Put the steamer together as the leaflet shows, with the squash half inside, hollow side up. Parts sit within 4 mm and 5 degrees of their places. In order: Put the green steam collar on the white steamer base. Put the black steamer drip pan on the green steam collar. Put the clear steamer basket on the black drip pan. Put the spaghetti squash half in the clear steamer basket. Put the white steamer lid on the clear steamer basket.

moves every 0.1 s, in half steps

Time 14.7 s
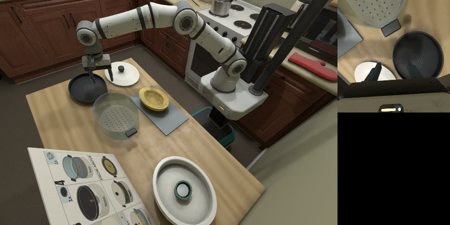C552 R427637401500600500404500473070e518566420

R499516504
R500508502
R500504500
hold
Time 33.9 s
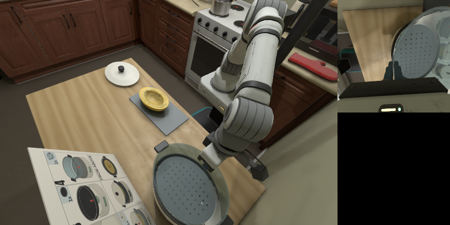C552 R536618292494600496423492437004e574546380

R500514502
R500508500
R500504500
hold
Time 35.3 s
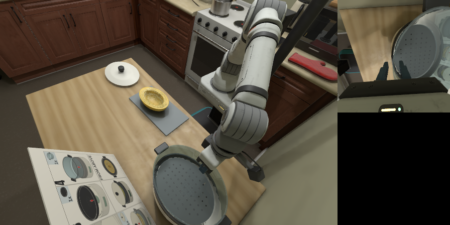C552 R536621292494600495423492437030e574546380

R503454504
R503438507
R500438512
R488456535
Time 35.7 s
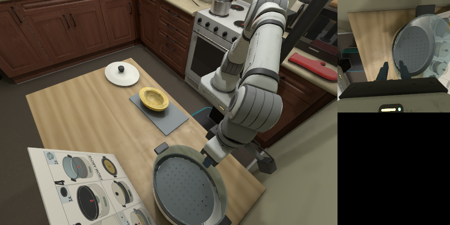C552 R537611293494600495423492437030e575544383

R477478561498498502500
R465494584498496502500
R461504595498496502500
R458514598498496502500
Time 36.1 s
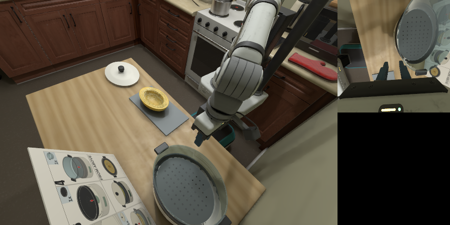C552 R531607307493600494424490436030e576536396

R458518600498494502500
R460520599498494502500
R460520599498494502500
R460522597498494502500
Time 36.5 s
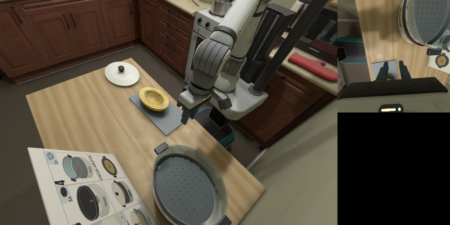C552 R521612332491599491427487432030e578530411

R460522597498494502500
R460524597498494502500
R460524597498496502500
R460526597498496502500
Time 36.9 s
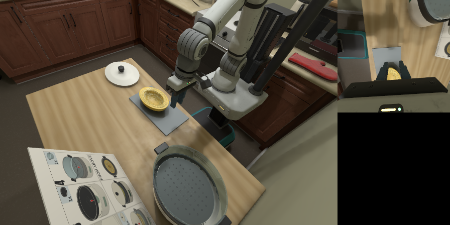C552 R514616350490599489430485430030e580527422

R460528597499494504500
R460530596
R461534593500496502500
R463538591500496502500
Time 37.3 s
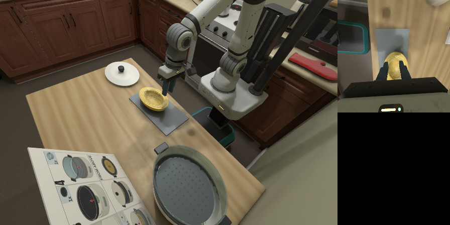C552 R505623372489598487433483428030e581526428

R465542584498496502500
R475538562
R485532538
R492524520
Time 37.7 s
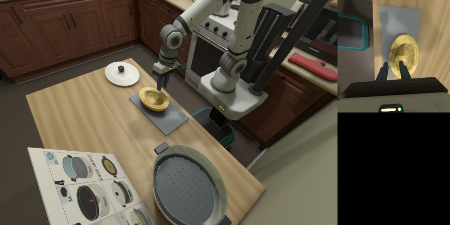C552 R499631387488598485435481426030e579527430

R498516509
R501508504
R500504502
R500502500
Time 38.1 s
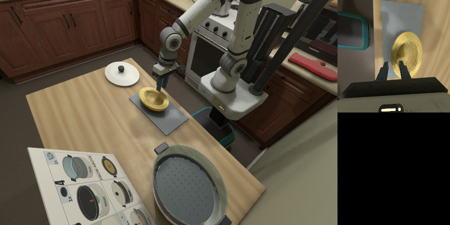C552 R498634389488598486435481426030e578527430

hold
hold
hold
R497518496500500500512
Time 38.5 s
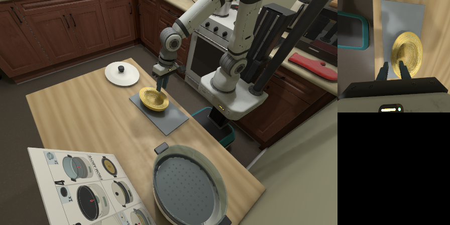C552 R498635389488598486435481426030e577527430

R495536495
R495540493
R495530495
R498520498
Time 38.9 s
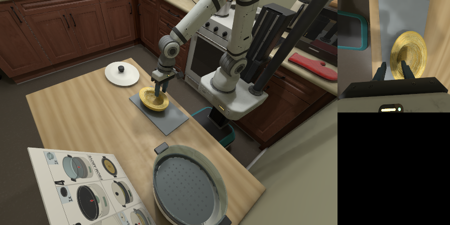C552 R497642388488598486435482426042e572528427

R500512500
R500506500
R500504498
hold
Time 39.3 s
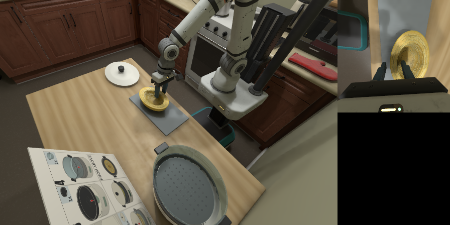C552 R497644388488598486435482426042e571529427

R500500500
hold
hold
R500500500500500500460
R500500500500500500460
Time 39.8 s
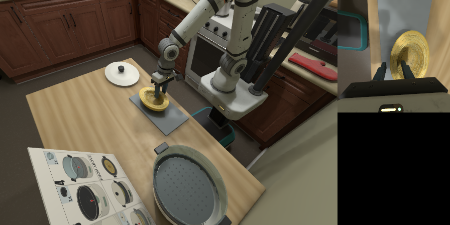C552 R497644388488598486435481426042e571529427

R500500500500500500460
R500498500500500500463
hold
hold
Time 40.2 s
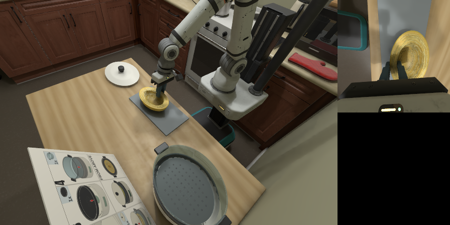C552 R497644388488598486435481426019e571529427

R500498502
R502482502
R502464502
R500454500
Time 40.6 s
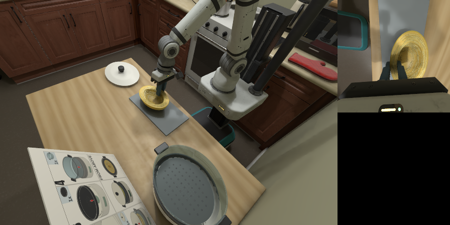C552 R497640388488598486435482426018e573528428

R500454500
R498466500
R500480500
R500490500
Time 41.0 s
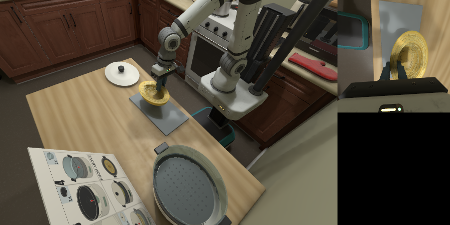C552 R497634388488598486435482426018e577527429

R500492500
hold
hold
hold
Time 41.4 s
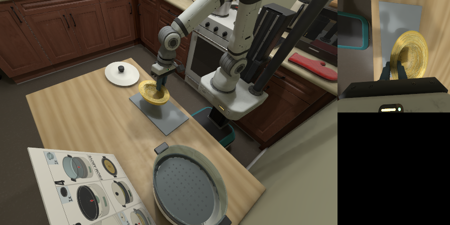C552 R497633388488598486435482426018e577527429

R502474491
R506450480498502500500
R516434456
R522430433500504500500
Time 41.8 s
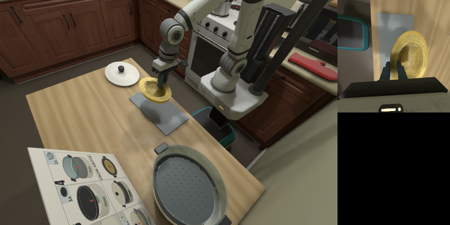C552 R499622381488598486434482427018e580526430

R527434417500504502500
R528442411498504502500
R529448409
R528454405498504500500
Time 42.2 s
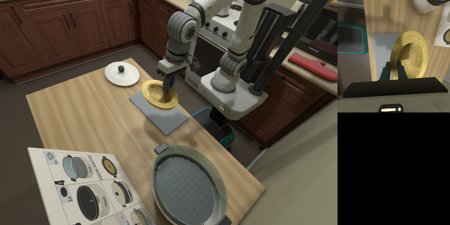C552 R505612364487598487432482429018e582526427

R530458404498504500500
R530458404498504500500
R530460402496506501500
R530462402
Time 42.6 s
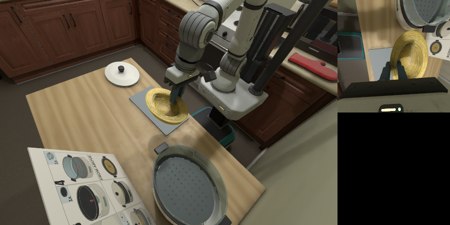C552 R511603343487598487429482432018e580528419

R532464402498504500500
R532464402498504500500
R531466400498504500500
R531470400498504500500
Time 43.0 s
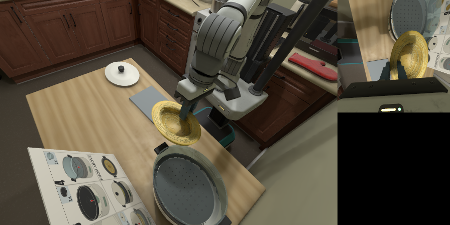C552 R518595319487598488427482434018e577532407

R531478400498504500500
R531488398498504500500
R531502400498504502500
R530520404498504502500
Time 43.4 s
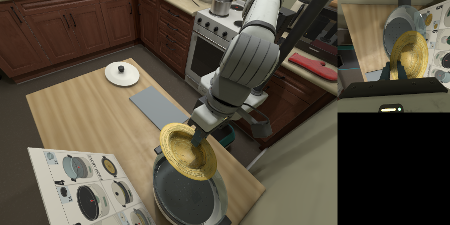C552 R525594297486598488425481437018e574540390

R525542422
R517558442498502500500
R508556468
R504544487
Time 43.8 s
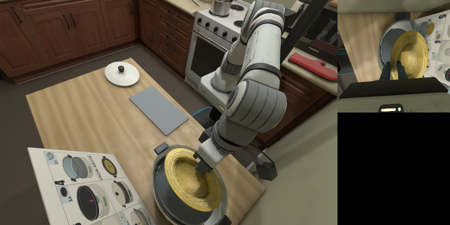C552 R528606286486598488424481438018e573548379

R500528498
R500516500
R500506500
R500502500
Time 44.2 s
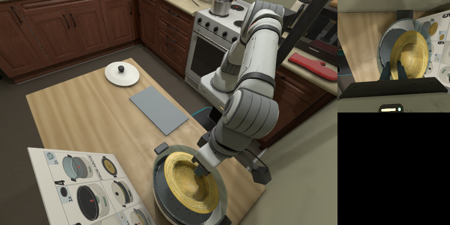C552 R528610285486598488424481438018e573548379

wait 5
R500496502
hold
hold
hold
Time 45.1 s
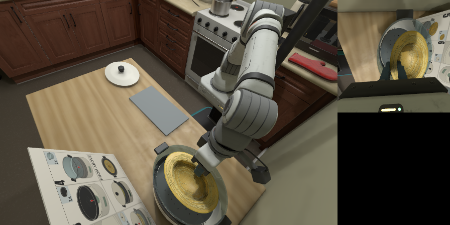C552 R528610286486598488424481438018e573548379

R500518502
R498538502
R498546502
R500542502
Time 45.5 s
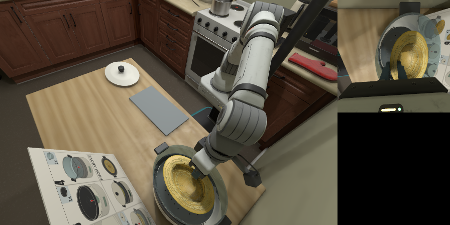C552 R528618286486598488424481438018e572548378

R502528502
R500516500498498500500
R500506500
R500502500
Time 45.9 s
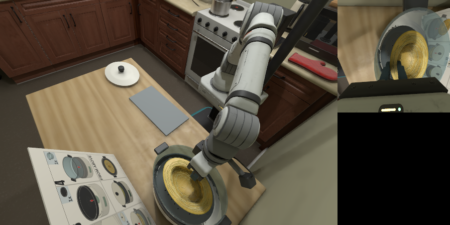C552 R528622286486598487425481437018e572549378

hold
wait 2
R500498500500500500510
hold
hold
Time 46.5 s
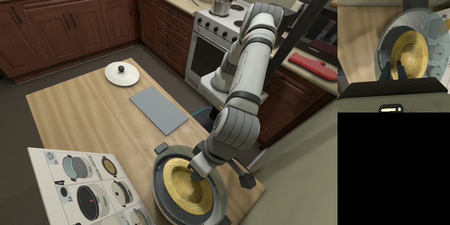C552 R528622286486598488424481437020e572549378

hold
hold
hold
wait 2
R505476505
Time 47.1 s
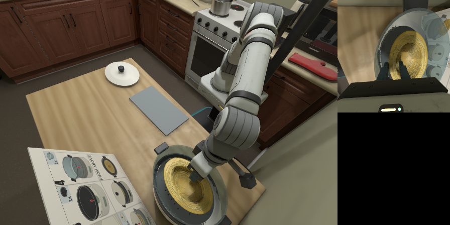C552 R528622286486598487425481437028e572549378

R508452509
R510434510
R505434513
R490448531
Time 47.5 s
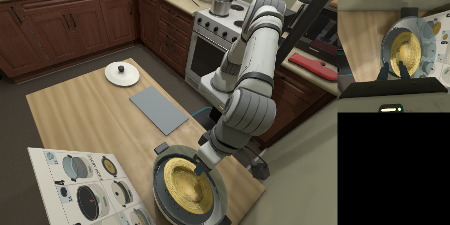C552 R530610288486598487425481437028e574546381

R472466554500502498500
R456482576499502496500
R446492588499502494500
R443498593499504494500
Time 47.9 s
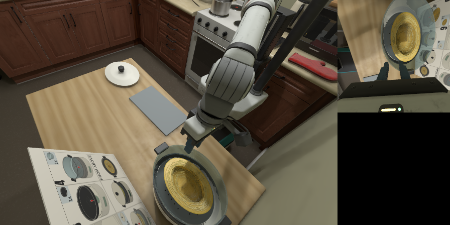C552 R521605303488598486423482438028e572539392

R443502595499504494500
R443506593497504494500
R443508593499504494500
R443508593499504494500
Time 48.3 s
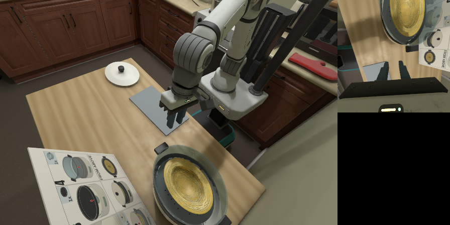C552 R509606323492599485421485441028e570534404

R445510592499504494500
R443510595499504494500
R443512593497504494500
R445512592497504493500
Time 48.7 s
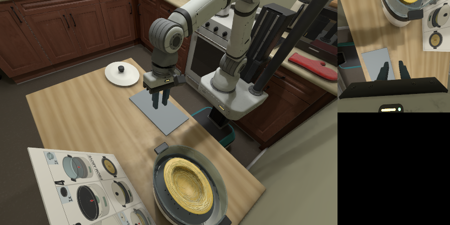C552 R498608341496599483419487443028e568532413

R445510592498504492500
R443510593499504494500
R443512593497504494500
R445512592497504493500
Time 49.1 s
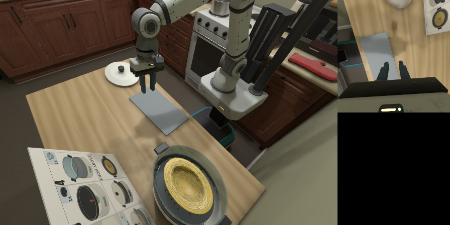C552 R484611364501598480416490446028e563532420

R445512592498504492500
R443510593499504494500
R443510593497504494500
R443512593497504494500
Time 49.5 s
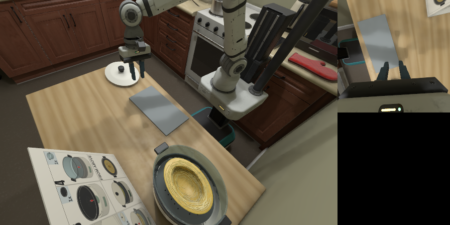C552 R472614384506597478414493449028e555534425

R443512593499504494500
R445510592499504494500
R445510592497504494500
R443512593497504494500
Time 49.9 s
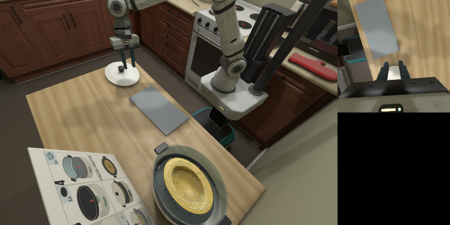C552 R460616405509596475412496452028e545539431

R443514593497504494500
R442514591
R444514590499502496500
R444516590499504496500
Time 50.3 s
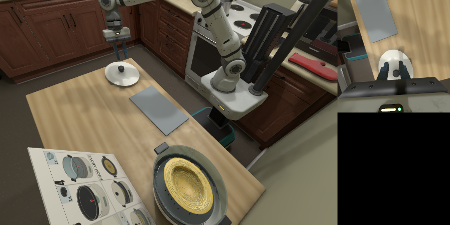C552 R448619425512595473411498454028e533548439

R448520588497504496500
R458518569
R472516546
R485512525
